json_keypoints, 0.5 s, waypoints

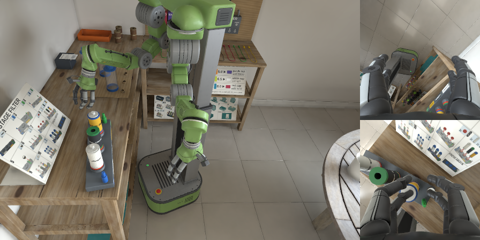R 497 -6 229, 37 15 -92, 34 -94 -1, 30, tips 18 -23 146, 18 23 147, -18 23 146, -18 -23 147. L 179 511 221, 0 0 -100, 98 20 0, 126, tips 18 74 147, 18 -74 147, -18 -74 147, -18 74 147. Base. Camera 474 953 965, -35 -64 -68, -91 41 8
{"right": {"points": [452.6, -24.1, 339.1, 488.6, 17.2, 229.5, 505.7, -29.4, 228.8], "thumb": [18.5, -22.8, 146.3], "index": [18.4, 22.9, 146.9], "middle": [-18.4, 22.7, 146.4], "ring": [-18.4, -23.0, 146.7]}, "left": {"points": [179.4, 511.3, 341.4, 251.1, 525.2, 221.4, 107.8, 496.6, 221.4], "thumb": [18.4, 74.0, 146.6], "index": [18.4, -74.1, 146.5], "middle": [-18.4, -74.1, 146.5], "ring": [-18.4, 74.1, 146.5]}, "base": [0.0, 0.0, 0.000]}

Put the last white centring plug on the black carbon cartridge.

{"right": {"points": [543.2, -188.3, 374.0, 576.4, -155.7, 260.6, 580.1, -205.5, 258.3], "thumb": [18.5, -22.9, 146.3], "index": [18.4, 22.6, 146.8], "middle": [-18.4, 22.9, 146.4], "ring": [-18.4, -23.2, 146.6]}, "left": {"points": [180.2, 510.8, 341.4, 251.9, 524.9, 221.4, 108.6, 496.3, 221.5]}, "base": [0.0, -0.2, 0.000]}
